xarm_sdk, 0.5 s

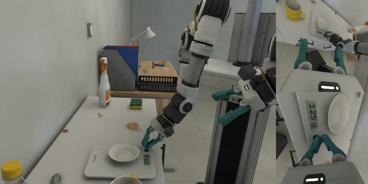R 436 -95 45, 57 -30 -76, 67 -36 65, 0. L 421 143 260, 32 -73 -61, -70 -62 37, 72. Camera 919 363 464, -65 -69 -32, -73 68 3
right.set_servo_cartesian([435.6, -95.2, 45.3, 139.8, 0.1, 62.0])
right.set_gripper_position(0)
left.set_servo_cartesian([421.4, 142.7, 259.7, 148.9, -44.8, -25.4])
left.set_gripper_position(850)

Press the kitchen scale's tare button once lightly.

right.set_servo_cartesian([435.5, -95.2, 36.5, 139.8, 0.1, 62.0])
right.set_gripper_position(1)
left.set_servo_cartesian([421.4, 142.8, 259.7, 148.9, -44.8, -25.4])
